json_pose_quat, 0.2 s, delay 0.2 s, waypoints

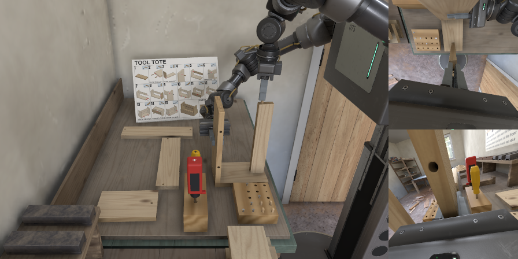R 530 -21 175, 0 100 0, 100 0 -1, 18. L 393 -25 342, 0 0 -100, -27 -96 0, 6. Base. Camera 663 853 741, -5 -86 -51, -100 6 1
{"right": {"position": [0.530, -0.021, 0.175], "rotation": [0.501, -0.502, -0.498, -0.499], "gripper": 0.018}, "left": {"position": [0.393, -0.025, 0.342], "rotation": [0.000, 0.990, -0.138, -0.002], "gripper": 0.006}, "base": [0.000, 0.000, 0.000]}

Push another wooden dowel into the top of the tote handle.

{"right": {"rotation": [0.505, -0.503, -0.496, -0.496], "gripper": 0.000}, "left": {"position": [0.393, -0.025, 0.340], "rotation": [0.001, 0.990, -0.138, -0.002], "gripper": 0.020}}
